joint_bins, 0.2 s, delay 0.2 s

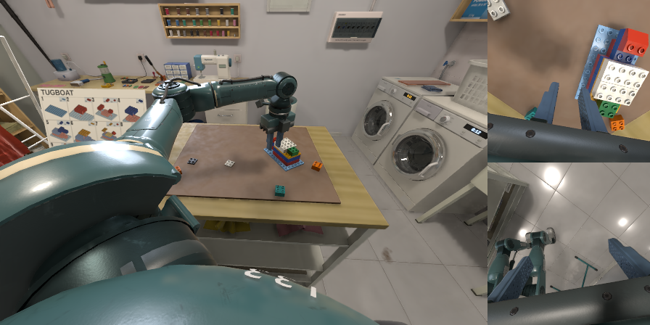R joints 29 104 -9 120 -68 101 -153, 302 -413 229, 0 0 -100, 0 -100 0, 110. L joints 91 53 -88 83 90 -93 104, 520 332 109, -1 1 -100, 96 -28 -1, 30. Torso joints 403. Base. Head 45 41. Camera 89 60 458, 53 53 -66, 71 -71 0

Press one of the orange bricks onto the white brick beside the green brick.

129 128 127 128 128 128 128 255 123 158 130 151 128 130 124 69 128 128 128 128 128 128
